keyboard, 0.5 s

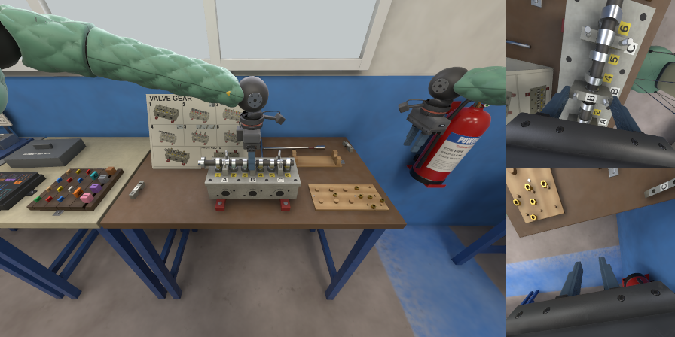R 559 380 586, 0 100 0, 1 0 100, 31. L -5 386 518, -1 100 0, 0 0 -100, 72. Base. Head 0 39. Camera 532, 0 64 77, 100 0 0

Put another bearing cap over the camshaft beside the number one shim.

L> a4 r18 z8
